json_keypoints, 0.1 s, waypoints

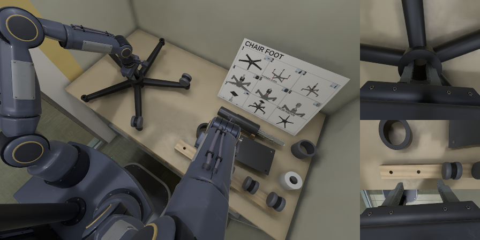R 403 -291 146, 2 2 -100, 7 -100 -2, 74. L 570 253 62, 10 9 -99, -97 -23 -12, 27. Base. Camera 221 -301 743, 36 27 -89, 57 -82 -2
{"right": {"points": [401.0, -293.7, 265.5, 399.8, -244.7, 146.4, 406.7, -338.1, 144.8]}, "left": {"points": [558.0, 242.0, 181.0, 547.9, 247.7, 59.3, 592.9, 258.3, 65.0]}, "base": [0.0, 0.0, 0.000]}

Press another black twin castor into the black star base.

{"right": {"points": [411.0, -364.9, 256.1, 410.4, -318.0, 136.2, 410.7, -411.7, 136.1]}, "left": {"points": [557.4, 242.4, 185.8, 543.5, 246.5, 63.5, 596.5, 258.9, 70.2]}, "base": [-0.1, 0.6, 0.000]}
